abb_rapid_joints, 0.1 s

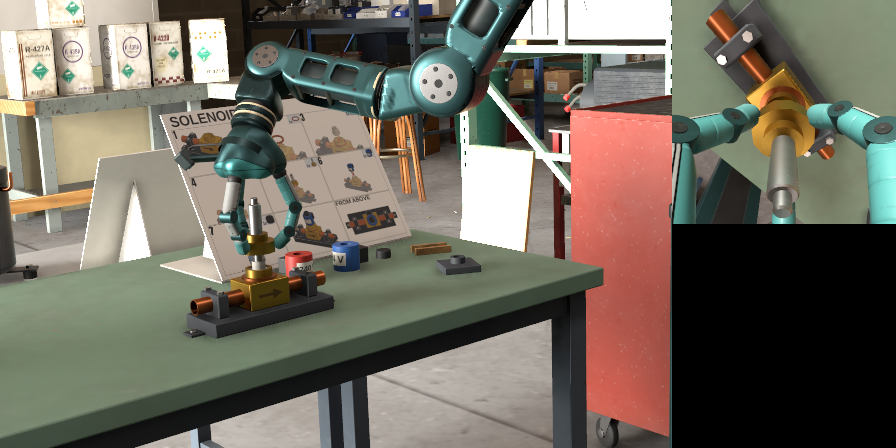R joints -10 25 76 40 -96 102, 509 147 114, 0 0 -100, 7 -100 0, 45, tips 0 -31 152, 26 15 152, -28 16 152. Torso joints 845. Base. Camera -461 1349 444, 56 -81 -20, -83 -56 -5
MoveAbsJ [-10.1,25.4,76.3,39.8,-95.5,102.1], vmax, fine, tool0;
g_MoveTo 44.9;
Set_thumb [0.0,-30.6,151.6];
Set_index [25.8,14.9,151.6];
Set_middle [-27.5,15.9,152.0];
Set_torso [845.0];
Set_base [0.0,0.0,0.0];

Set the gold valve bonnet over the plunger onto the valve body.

MoveAbsJ [-10.1,25.4,75.3,39.8,-94.6,101.4], vmax, fine, tool0;
g_MoveTo 30.0;
Set_thumb [0.0,-18.6,147.0];
Set_index [10.6,6.4,145.3];
Set_middle [-9.5,8.9,146.0];
Set_base [-0.1,0.0,0.0];
